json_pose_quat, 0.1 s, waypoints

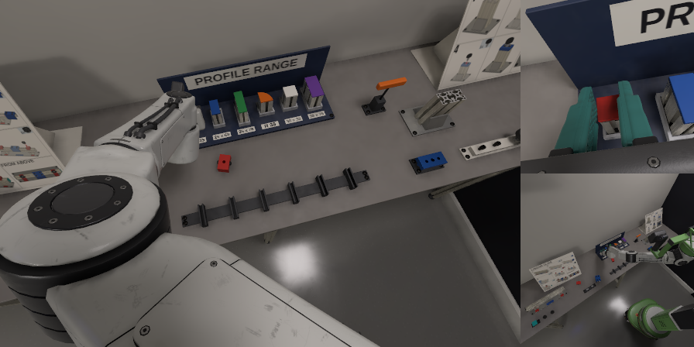R 921 387 93, 80 17 -57, 21 -98 0, 24. Base. Camera 498 193 653, 36 -1 -93, -4 -100 0
{"arm": {"position": [0.921, 0.387, 0.093], "rotation": [0.048, -0.880, -0.095, -0.462], "gripper": 0.024}, "base": [0.000, 0.000, 0.000]}

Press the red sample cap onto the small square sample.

{"arm": {"position": [0.921, 0.386, 0.084], "rotation": [0.051, -0.880, -0.094, -0.462], "gripper": 0.013}, "base": [0.000, -0.001, 0.000]}
